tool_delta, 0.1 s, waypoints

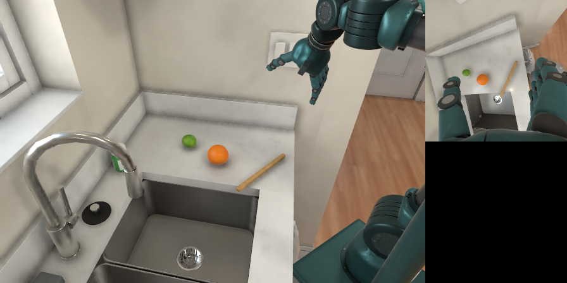R 228 405 783, -14 87 47, 86 34 -37, 126, tips 0 -76 145, 35 74 147, 12 74 147, -12 74 147, -35 74 147. Camera 1643, -1 63 78, 100 1 0

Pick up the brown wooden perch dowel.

R480502514497496479486t500511500i500490500m500490500r500490500l500490500
